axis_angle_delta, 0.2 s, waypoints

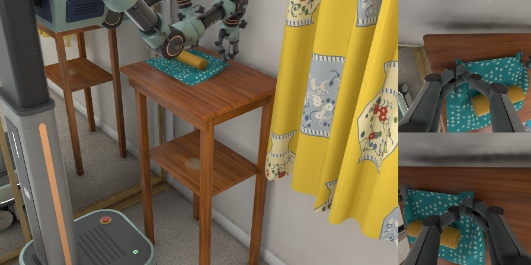R 611 -87 944, 9 27 -96, 11 -96 -26, 0, tips 0 -5 144, 12 3 146, -12 3 146. L 610 93 944, 9 -28 -96, -11 -96 27, 0, tips 0 5 142, 12 -5 146, -12 -5 146. Base. Camera -479 -1265 1569, 55 66 -51, 78 -63 1

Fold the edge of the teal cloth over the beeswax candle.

right position: 0.3 -0.5 -0.5; rotation: -0.90 0.34 -0.27 12.5; gripper: 3.4; thumb: 0.0 -2.1 0.2; index: 0.0 2.2 0.2; middle: 0.0 2.1 0.1
left position: 0.2 0.5 -0.5; rotation: 0.89 0.35 0.29 12.5; gripper: 3.3; thumb: 0.0 2.2 0.3; index: 0.0 -2.0 0.1; middle: 0.0 -1.9 0.1
base: 0.0 0.1 0.0
